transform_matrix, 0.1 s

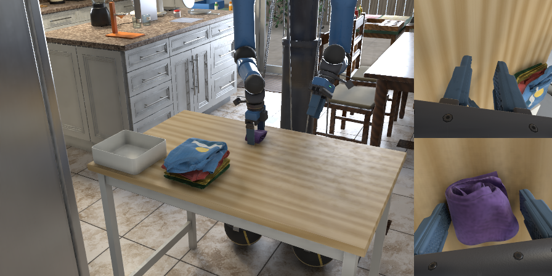R 421 -9 800, -10 0 -100, -99 3 10, 90. L 450 221 941, 51 -14 -85, 82 -22 53, 30. Base. Camera 1888 572 1505, -80 -44 -41, -47 88 -3
right matrix: -0.034 -0.995 -0.098 0.421 -0.999 0.033 0.003 -0.009 0.000 0.098 -0.995 0.800; gripper: 0.090
left matrix: 0.262 0.818 0.512 0.450 0.965 -0.222 -0.139 0.221 0.000 0.531 -0.848 0.941; gripper: 0.030
base: 0.000 0.000 0.000

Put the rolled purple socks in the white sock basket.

right matrix: -0.034 -0.999 -0.023 0.421 -0.999 0.034 0.002 -0.009 -0.001 0.023 -1.000 0.795
